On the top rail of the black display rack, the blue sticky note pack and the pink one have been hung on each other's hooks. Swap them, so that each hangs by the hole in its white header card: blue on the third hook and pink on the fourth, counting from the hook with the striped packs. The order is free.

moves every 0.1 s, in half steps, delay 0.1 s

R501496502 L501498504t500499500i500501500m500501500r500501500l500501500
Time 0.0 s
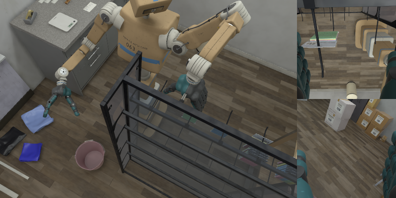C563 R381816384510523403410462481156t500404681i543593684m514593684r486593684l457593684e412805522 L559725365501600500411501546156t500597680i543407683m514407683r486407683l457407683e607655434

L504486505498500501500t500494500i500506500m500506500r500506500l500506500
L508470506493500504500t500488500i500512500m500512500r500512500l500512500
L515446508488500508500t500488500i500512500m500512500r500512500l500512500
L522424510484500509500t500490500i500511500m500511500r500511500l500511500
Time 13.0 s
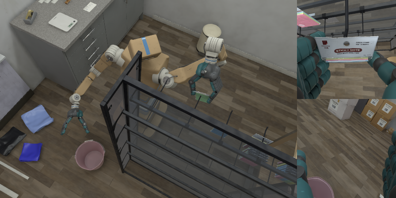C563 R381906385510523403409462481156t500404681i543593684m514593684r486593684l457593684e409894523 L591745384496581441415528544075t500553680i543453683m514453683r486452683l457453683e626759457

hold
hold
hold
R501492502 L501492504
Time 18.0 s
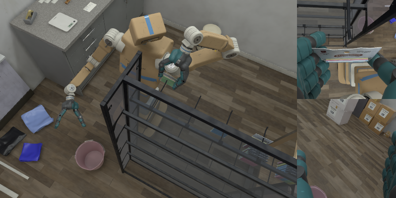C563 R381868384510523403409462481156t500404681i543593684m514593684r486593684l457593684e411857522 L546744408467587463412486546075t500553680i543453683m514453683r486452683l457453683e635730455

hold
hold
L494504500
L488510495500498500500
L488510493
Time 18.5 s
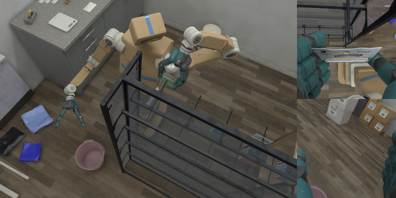C563 R381868384510523403410462481156t500404681i543593684m514593684r486593684l457593684e411857522 L545746407467587463412486545075t500553680i543453683m514453683r486452683l457453683e634729456

L488508493
L493504498
hold
hold
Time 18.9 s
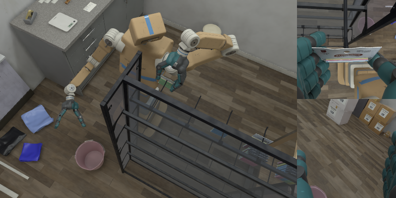C563 R381868384510523403409462481156t500404681i543593684m514593684r486593684l457593684e411857522 L543747406468587463412486545075t500553680i543453683m514453683r486452683l457453683e633727457

hold
hold
L499500498
L498502494500502500500
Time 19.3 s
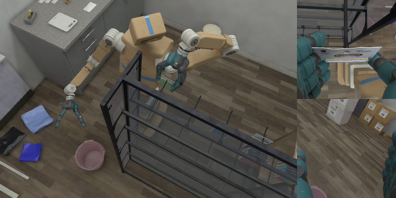C563 R381868384510523403409462481156t500404681i543593684m514593684r486593684l457593684e411857522 L543747405467587462412486545075t500553680i543453683m514453683r486452683l457453683e633727457

L495504491
L495506491
L495510489
L492510488497500503500
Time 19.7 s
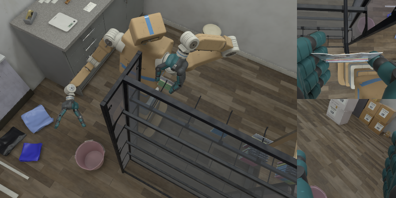C563 R381868384510523403409462481156t500404681i543593684m514593684r486593684l457593684e411857522 L541749403467587463412486546075t500553680i543453683m514453683r486452683l457453683e633727455

L494510485492498502500
L496508485488498501500
L494504485485498498500
L493500481484498496500
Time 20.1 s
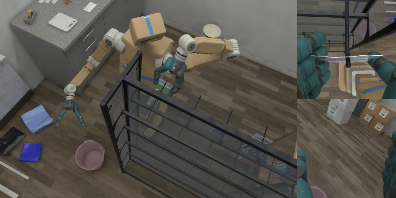C563 R381868384510523403410462481156t500404681i543593684m514593684r486593684l457593684e411857522 L540751399467584458412488546075t500553680i543453683m514453683r486452683l457453683e634729451

L488498474483498492500
L486500466485500492500
L486502465490500495500
L489502470493500498500
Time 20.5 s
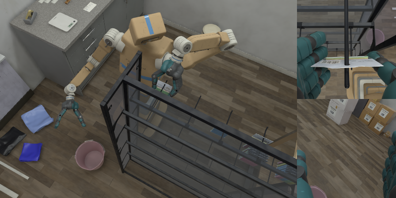C563 R381868385510523403409462481156t500404681i543593684m514593684r486593684l457593684e411857522 L536752391472581448411499546075t500553680i543453683m514453683r486452683l457453683e626720463

L499500490
L507498510
L508496514
hold
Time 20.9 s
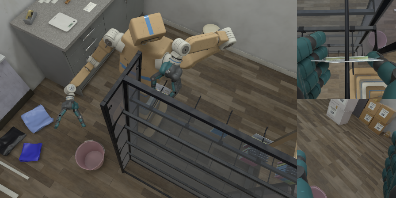C563 R381868384511523403409462481156t500404681i543593684m514593684r486593684l457593684e411857522 L536753390472580447411500546075t500553680i543453683m514453683r486452683l457453683e626719463

hold
hold
Lt500492500i500504500m500504500r500505500l500504500
L503498503t500497500i500501500m500501500r500502500l500501500
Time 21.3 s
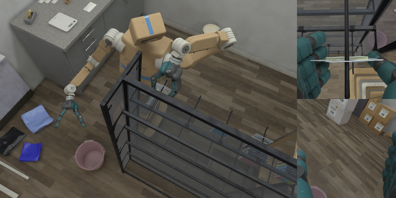C563 R381868384511523403409462481156t500404681i543593684m514593684r486593684l457593684e411857522 L536753391472580447411500546075t500553680i543452683m514453683r486452683l457453683e626720463

Lt500501500i500499500m500499500r500499500l500499500
Lt500501500i500499500m500499500r500499500l500499500
Lt500502500i500498500m500498500r500498500l500498500
Lt500502500i500497500m500497500r500497500l500497500
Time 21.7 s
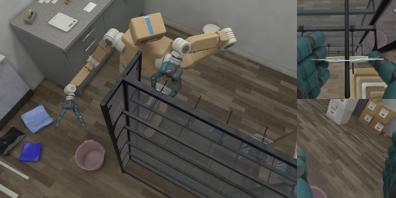C563 R381868384511523403409462481156t500404681i543593684m514593684r486593684l457593684e411857522 L536753391472580447411500546078t500555680i543451683m514451683r486451683l457451683e626720463

Lt500506500i500493500m500493500r500493500l500493500
Lt500511500i500489500m500489500r500488500l500489500
Li500489500m500489500r500489500l500489500
Lt500507500
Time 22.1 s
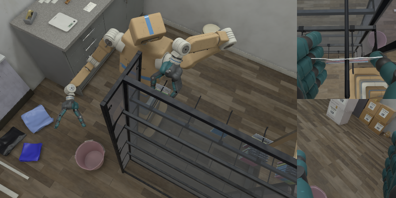C563 R381868384511523403409462481156t500404681i543593684m514593684r486593684l457593684e411857522 L536753391472580447411500546093t500561680i543443684m514443684r486443684l457443684e626720463

hold
hold
Lt500501500
hold
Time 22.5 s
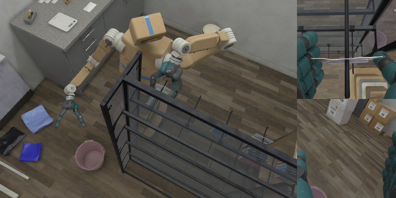C563 R381868384511523403409462481156t500404681i543593684m514593684r486593684l457593684e411857522 L536753391472580447411500546102t500566680i543438684m514438684r486438684l457438684e626720463

hold
hold
hold
hold
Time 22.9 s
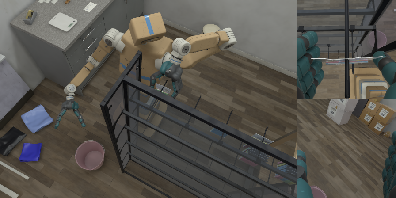C563 R381868384511523403409462481156t500404681i543593684m514593684r486593684l457593684e411857522 L536753391472580447411500546102t500566680i543438684m514438684r486438684l457438684e626720463

hold
L511486516t500505500i500494500m500494500r500494500l500494500
L521470529498502501500t500506500
L535448542496504501500i500495500m500495500r500495500l500495500
L548432544495504504500
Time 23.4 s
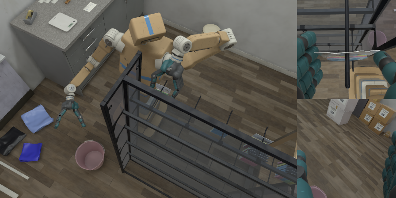C563 R381868384511523403409462481156t500404681i543593684m514593684r486593684l457593684e411857522 L538750394472580446411500546109t500568680i543434684m514434684r486434684l457434684e628722463

L559424533495504504500
L566420512494504502500
L572422490494502502500
L574426475494498502500
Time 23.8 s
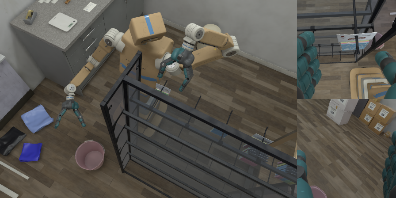C563 R381868385511523403410462481156t500404681i543593684m514593684r486593684l457593684e411857522 L550734400468576444413500549113t500571680i543432684m514432684r486432684l457432684e635731457

L574432462494498502500
L577436457494498502500
L577440451492498502500
L576442445492496502500
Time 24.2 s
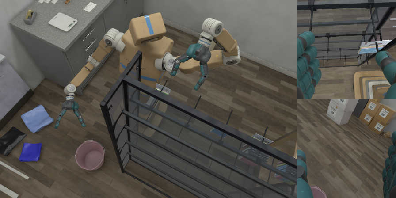C563 R381868384511523403409462481156t500404681i543593684m514593684r486593684l457593684e411857522 L566719392466573441413499549113t500571680i543432684m514432684r486432684l457432684e637735445

L575446443492496500500
L576448445492496500500
L573448444492496502500
L575450441492496502500
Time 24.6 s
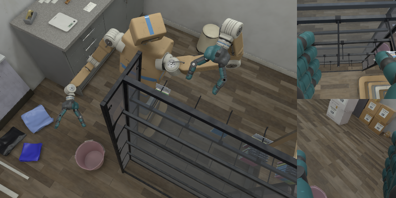C563 R381868384511523403410462481156t500404681i543593684m514593684r486593684l457593684e411857522 L582708379464570438413499549113t500571680i543432684m514432684r486432684l457432684e637735441

L576452439490496503500
L576452439488496503500
L576454439488496503500
L577454441488496503500
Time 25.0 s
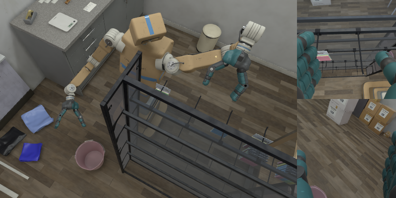C563 R381868384510523403410462481156t500404681i543593684m514593684r486593684l457593684e411857522 L599699365463566435413499549113t500571680i543432684m514432684r486432684l457432684e633729444

L573458442488496503500
L568460445488494503500
L552468456490494501500
L535476471492496500500
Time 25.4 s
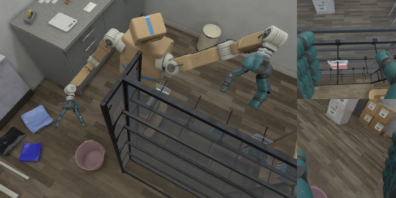C563 R381868384510523403410462481156t500404681i543593684m514593684r486593684l457593684e411857522 L614691352461560431412498548113t500571680i543432684m514432684r486432684l457432684e625719442

L518486489494496500500
L506490500
hold
hold
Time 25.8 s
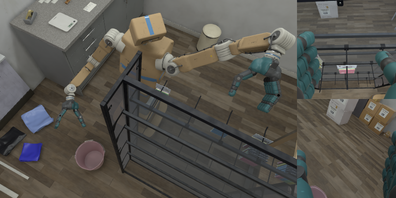C563 R381868384510523403410462481156t500404681i543593684m514593684r486593684l457593684e411857522 L619689348462558428412500547113t500571680i543432684m514432684r486432684l457432684e621716440

hold
hold
L499498502
L497498505
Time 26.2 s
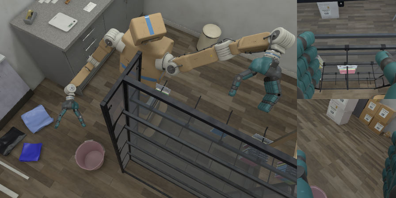C563 R381868384510523403410462481156t500404681i543593684m514593684r486593684l457593684e411857522 L619688348462558427411500546113t500571680i543432684m514432684r486432684l457432684e621716440

hold
hold
hold
hold
R499504502 L499504502e496504495
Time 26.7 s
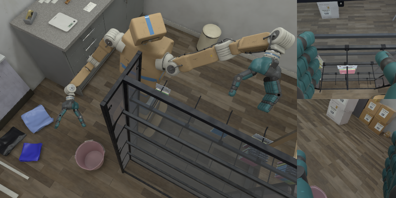C563 R381868384510523403410462481156t500404681i543593684m514593684r486593684l457593684e411857522 L619688348462558427411500546113t500571680i543432684m514432684r486432684l457432684e621716440

R499514502e501516496 L499514502e496514495
R499526502e499528496 L497524505e496526495
R499534502e499538498 L497534505e496536495
R499544504e499544498 L497544505e500546494
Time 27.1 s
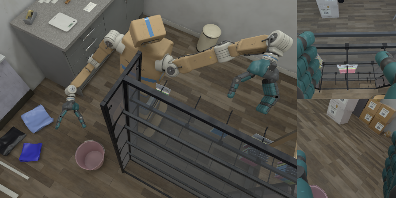C563 R381873384510523403410462481156t500404681i543593684m514593684r486593684l457593684e411860522 L619693348462558427411500546113t500571680i543432684m514432684r486432684l457432684e621719440

R499552504e503548497 L497552505e511556495
R501554502e503548495 L499552504500500500500e511558495
R501548502e501546496 L499548502e506552492
R499542502e499542496 L497544503e500544492
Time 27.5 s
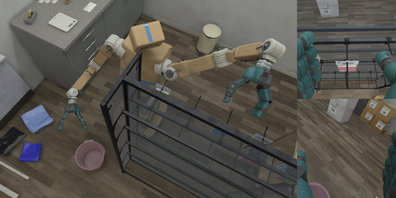C563 R381886384511523403410462481156t500404681i543593684m514593684r486593684l457593684e411873522 L619706347462558427411500546113t500571680i543432684m514432684r486432684l457432684e623734439

R499540502e497542497 L497540505e496542493
R499540502e497542497 L497540505e496542493
R499540502e497542497 L499540504e496542493
R501540502e497542497 L499540504e496542493
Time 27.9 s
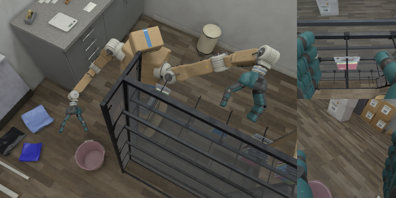C563 R381894384511523403410462481156t500404681i543593684m514593684r486593684l457593684e411880522 L619714347462558427411500546113t500571680i543432684m514432684r486432684l457432684e623742439

R501540502e497542497 L499540504e496542493
R499538502e498542499 L497538505e493540491
R499540502e498542499 L497540505e495542491
R501540502e497542497 L497540505e496542493
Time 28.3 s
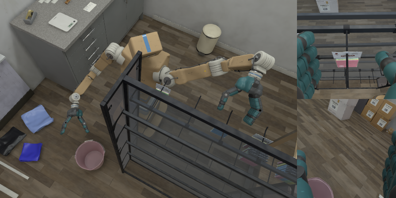C563 R381905384510523403410462481156t500404681i543593684m514593684r486593684l457593684e410891522 L619725347462558427411500546113t500571680i543432684m514432684r486432684l457432684e623754437

R501540502e498542499 L499542504e497544490
R499540502e495542497 L500540506e495544491
R499538502e494542500 L500538506e493540491
R499530502e492540500 L500530506e483532490
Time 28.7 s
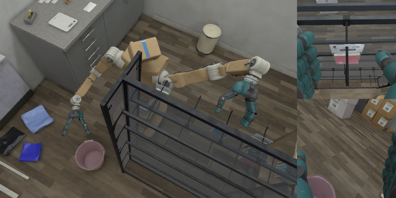C563 R381914385511523403410462481156t500404681i543593684m514593684r486593684l457593684e409901523 L619734347462558427411500546113t500571680i543432684m514432684r486432684l457432684e622764436

R499518502e491532498 L500520506e481520491
Re495516497 L498510509e488510493
R501498502 Le499504498
hold
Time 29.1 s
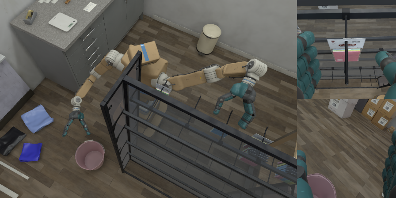C563 R381916385510523403410462481156t500404681i543593684m514593684r486593684l457593684e407905524 L619737348462558427411500546113t500571680i543432684m514432684r486432684l457432684e620767436

hold
L498498501
hold
L496502499501500498500t500495500i500505500m500505500r500505500l500505500
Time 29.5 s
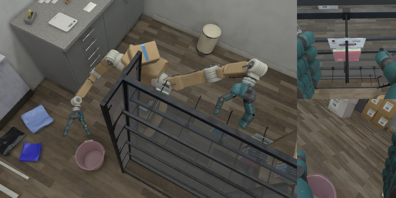C563 R381917385511523403410462481156t500404681i543593684m514593684r486593684l457593684e407905524 L619737348462558428411500546113t500571680i543432684m514432684r486432684l457432684e620767435

L493512491507500494500
L488528480512500490500
L481542470516500485500t500496500i500501500m500501500r500501500l500501500
L480548466520500482500t500498500i500501500m500501500r500501500l500501500
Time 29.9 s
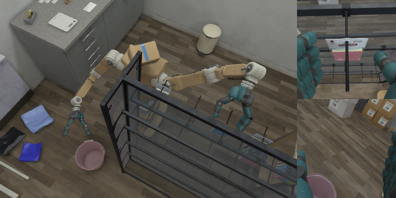C563 R381917385510523403410462481156t500404681i543593684m514593684r486593684l457593684e407905524 L618742344466564431411502546105t500567680i543436684m514436684r486436684l457436684e618766434

L480542468518500484500t500496500i500502500m500502500r500502500l500502500
L485534475513500488500t500499500i500501500m500501500r500501500l500501500
L489526484510500491500
L493516491507500494500t500501500
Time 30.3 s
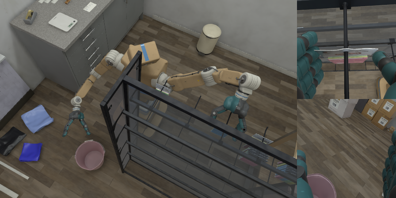C563 R381917384511523403410462481156t500404681i543593684m514593684r486593684l457593684e407905524 L614752337474576441412506547102t500565680i543437684m514437684r486437684l457437684e613763428

L496506499503500497500
hold
hold
R500498500 L498498501
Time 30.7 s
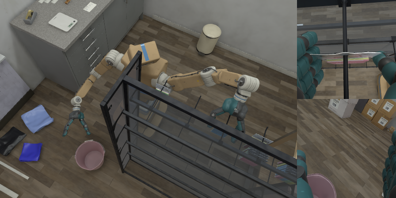C563 R381917385510523403410462481156t500404681i543593684m514593684r486593684l457593684e407905524 L614753337475578442412506547103t500565680i543437684m514437684r486437684l457437684e613763427

hold
hold
L499498502499500498500t500494500i500505500m500505500r500505500l500505500
L499498504t500489500i500511500m500511500r500511500l500511500
Lt500488500i500512500m500512500r500512500l500512500
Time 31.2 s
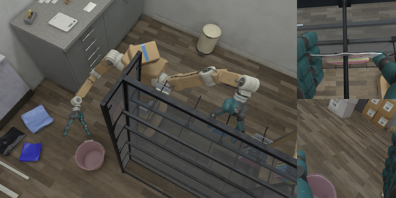C563 R381917384511523403410462481156t500404681i543593684m514593684r486593684l457593684e407905524 L614753337475578442412507547101t500565680i543438684m514438684r486438684l457438684e612763427

Lt500488500i500512500m500512500r500512500l500512500
Lt500499500i500501500m500501500r500501500l500501500
L499496502t500496500i500501500m500501500r500501500l500501500
R499498502 Lt500492500i500502500m500502500r500502500l500502500
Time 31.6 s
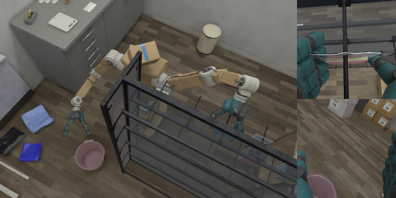C563 R381917384511523403410462481156t500404681i543593684m514593684r486593684l457593684e408905523 L614753337475578442412507547079t500555680i543449684m514449684r486449684l457449684e612763427

Lt500488499i500505500m500505500r500505500l500505500
hold
Lt500489498i500506499m500506499r500506499l500506499
Lr500506499
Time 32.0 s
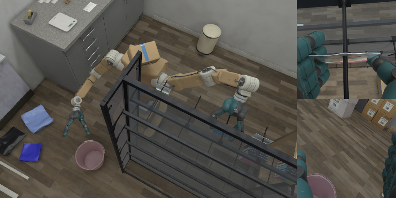C563 R381917384511523403410462481156t500404681i543593684m514593684r486593684l457593684e407905524 L614753337475578442412507547075t500552680i543451684m514451684r486451684l457451684e612763427

Lt500489499
hold
hold
L507496519497500497500
L518492532496500495500
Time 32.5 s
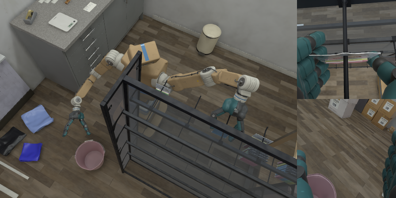C563 R381917384511523403410462481156t500404681i543593684m514593684r486593684l457593684e407905524 L614753337475578442412507547075t500552680i543452683m514452683r486451683l457452683e612763427

L526492547495500491500
L527494552496498485500
L530496554495498483500
L527496551495498483500
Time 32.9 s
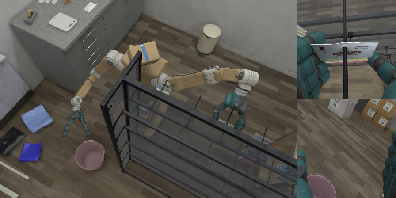C563 R381917385511523403410462481156t500404681i543593684m514593684r486593684l457593684e407905524 L619752345482577439413515546075t500552680i543452683m514452683r486452683l457452683e619767433

L523498543497498482500
L519496536497498482500
L515492529499500482500
L513488525502500485500
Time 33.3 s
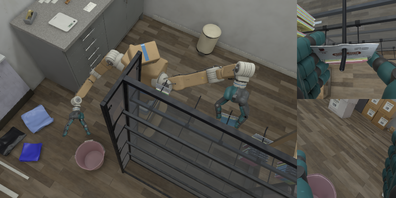C563 R381917384511523403410462481156t500404681i543593684m514593684r486593684l457593684e407905524 L625752353493576436415528544075t500552680i543452683m514452683r486452683l457452683e625772437

L513482530502498491500
L512476534
L511472538
L510474537502500499500
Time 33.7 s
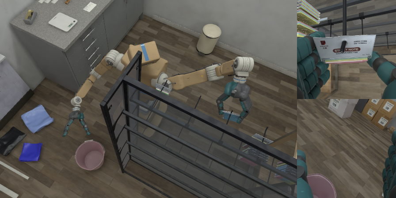C563 R381917384511523403410462481156t500404681i543593684m514593684r486593684l457593684e407905523 L628749359498577436417534544075t500552680i543452683m514452683r486452683l457452683e624770441

L505484524
hold
hold
L499496502
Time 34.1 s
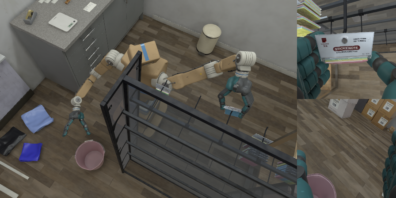C563 R381917385510523403410462481156t500404681i543593684m514593684r486593684l457593684e407905523 L630746363499578437417534544075t500552680i543452683m514452683r486451683l457452683e621767443

hold
hold
R499492502 L499492504
R501480502e501486496 L502480506498500501500e502486501
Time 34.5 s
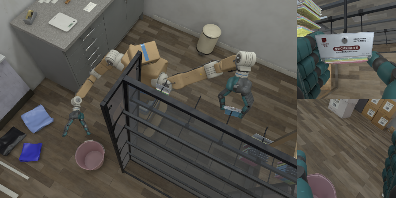C563 R381917384511523403410462481156t500404681i543593684m514593684r486593684l457593684e407905523 L629746363499578437417534544075t500552680i543452683m514452683r486451683l457452683e621766443

R501462502498500501500e505470495 L500464508e505470505
R501450502e505460495 L500452508e502454506
R499456502e504460493 L499452504e497452503
R499466502e506462492 L498460499e504460501
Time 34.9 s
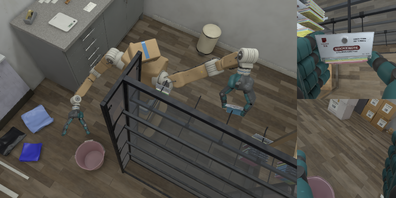C563 R381910384510522403410461481156t500404681i543593684m514593684r486593684l457593684e408899523 L630739364498577436417534544075t500552680i543452683m514452683r486451683l457452683e621760444

R499482502502500499500e507476494 L497478497e506478498
hold
hold
hold
